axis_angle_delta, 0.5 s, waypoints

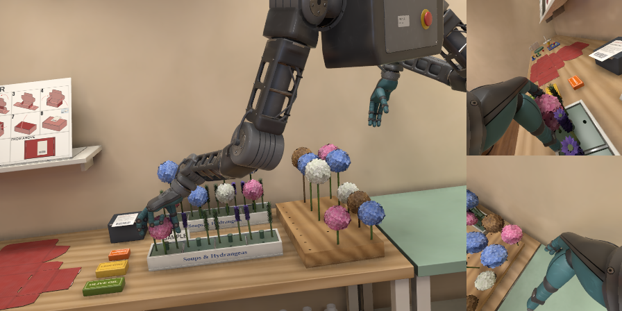R 250 -395 340, -25 49 -84, 77 -43 -48, 96, tips 15 -12 123, 21 106 124, 4 106 125, -13 107 122. L 535 380 122, 13 8 -99, -54 -83 -14, 94, tips 15 8 124, 24 -101 126, 7 -101 126, -10 -41 65. Base. Camera -635 1067 617, 74 -64 -21, -67 -74 -11

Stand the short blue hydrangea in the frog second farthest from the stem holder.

right position: 0.1 0.0 -0.1; rotation: -0.57 -0.78 0.26 0.5
left position: -0.3 -0.4 5.0; gripper: 9.4; thumb: 0.0 0.1 0.0; index: 0.0 0.0 0.0; middle: 0.0 0.0 0.0; ring: 0.0 0.0 0.0
base: 0.0 0.0 0.0
